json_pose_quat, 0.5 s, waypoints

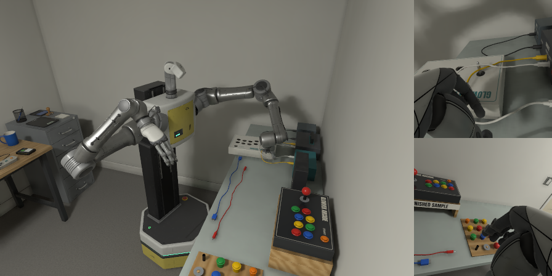R 381 -382 333, 18 18 -97, 94 -33 12, 104, tips 9 -10 133, 25 112 135, 7 113 135, -11 113 131. L 583 289 74, 24 32 -92, 73 -68 -5, 9, tips 17 -32 122, 18 -69 124, 7 -47 80, -11 -44 71. Base. Camera 1080 -1024 904, -53 71 -47, 80 60 -1
{"right": {"position": [0.381, -0.382, 0.333], "rotation": [0.019, -0.806, -0.579, -0.126], "gripper": 0.104, "thumb": [0.009, -0.010, 0.133], "index": [0.025, 0.112, 0.135], "middle": [0.007, 0.113, 0.135], "ring": [-0.011, 0.113, 0.131]}, "left": {"position": [0.583, 0.289, 0.074], "rotation": [0.101, -0.901, -0.384, -0.175], "gripper": 0.009, "thumb": [0.017, -0.032, 0.122], "index": [0.018, -0.069, 0.124], "middle": [0.007, -0.047, 0.080], "ring": [-0.011, -0.044, 0.071]}, "base": [0.000, 0.000, 0.000]}

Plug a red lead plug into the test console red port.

{"left": {"position": [0.536, 0.205, 0.073], "rotation": [0.180, -0.747, -0.616, -0.176], "gripper": 0.010, "thumb": [0.016, -0.033, 0.122], "middle": [0.007, -0.047, 0.079]}, "base": [0.000, 0.000, -0.001]}
